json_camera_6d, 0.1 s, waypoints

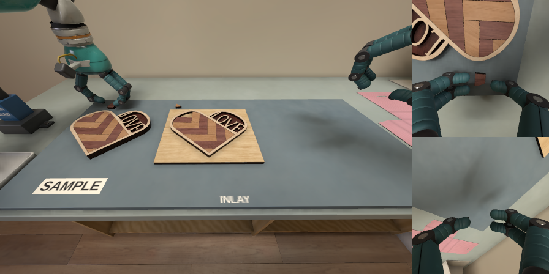R 309 -84 248, 4 43 90, -69 -64 34, 31, tips 0 -25 130, 12 23 131, -12 23 131. L -274 -97 397, -2 70 71, -100 -5 2, 32, tips 0 25 129, 12 -24 131, -12 -24 131. Base. Head 0 45. Camera 238, 0 -71 -71
{"right": {"position": [0.309, -0.084, 0.248], "rotation": [-0.726, 0.632, -0.270, -0.686, -0.641, 0.343], "gripper": 0.031, "thumb": [0.000, -0.025, 0.130], "index": [0.012, 0.023, 0.131], "middle": [-0.012, 0.023, 0.131]}, "left": {"position": [-0.274, -0.097, 0.397], "rotation": [-0.048, 0.713, -0.699, -0.999, -0.048, 0.019], "gripper": 0.032, "thumb": [0.000, 0.025, 0.129], "index": [0.012, -0.024, 0.131], "middle": [-0.012, -0.024, 0.131]}, "base": [0.000, 0.000, 0.000], "head": [0.000, 0.787]}

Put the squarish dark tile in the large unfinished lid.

{"right": {"position": [0.311, -0.083, 0.249], "rotation": [-0.725, 0.634, -0.269, -0.687, -0.640, 0.345], "gripper": 0.031, "thumb": [0.000, -0.025, 0.130], "index": [0.012, 0.024, 0.131], "middle": [-0.012, 0.024, 0.131]}, "left": {"position": [-0.274, -0.097, 0.397], "rotation": [-0.048, 0.713, -0.699, -0.999, -0.049, 0.019], "gripper": 0.032, "thumb": [0.000, 0.025, 0.129], "index": [0.012, -0.025, 0.131], "middle": [-0.012, -0.025, 0.131]}, "base": [0.000, 0.000, 0.000], "head": [0.014, 0.771]}
